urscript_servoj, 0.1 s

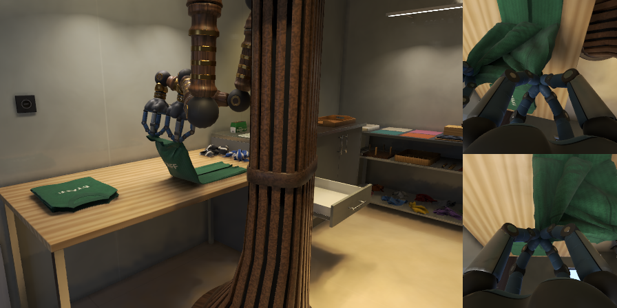R joints -8 6 4 104 13 -103 -108, 598 -137 1052, 9 24 -97, -44 88 18, 6, tips 0 -13 174, 14 0 173, 0 12 173, -9 -3 171. L joints -73 -5 23 116 -7 -101 74, 411 -72 1051, 23 -3 -97, -88 -42 -19, 6, tips 0 14 174, 13 1 173, -2 -11 172, -10 -1 171. Torso joints 690. Base. Camera -429 1182 1319, 40 -89 -22, -91 -41 0
servoj([-0.1433, 0.1049, 0.0734, 1.8086, 0.2342, -1.7956, -1.8810]) # right
rq_move(247) # right
set_thumb([0.000, -0.013, 0.174]) # right
set_index([0.014, 0.000, 0.173]) # right
set_middle([0.000, 0.012, 0.173]) # right
set_ring([-0.009, -0.003, 0.171]) # right
servoj([-1.2820, -0.0953, 0.3957, 2.0229, -0.1273, -1.7657, 1.2915]) # left
rq_move(247) # left
set_thumb([0.000, 0.014, 0.174]) # left
set_index([0.013, 0.001, 0.173]) # left
set_middle([-0.002, -0.011, 0.172]) # left
set_ring([-0.010, -0.001, 0.171]) # left
set_torso([0.690])
set_base([0.000, 0.000, 0.0000])

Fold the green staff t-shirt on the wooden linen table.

rq_move(255) # right
set_thumb([0.000, 0.007, 0.159]) # right
set_index([-0.017, 0.000, 0.149]) # right
set_middle([0.000, -0.018, 0.149]) # right
set_ring([0.018, 0.000, 0.149]) # right
rq_move(255) # left
set_thumb([0.000, -0.007, 0.159]) # left
set_index([-0.018, 0.000, 0.149]) # left
set_middle([0.000, 0.018, 0.149]) # left
set_ring([0.017, 0.000, 0.150]) # left
set_base([0.000, -0.001, -0.0001])
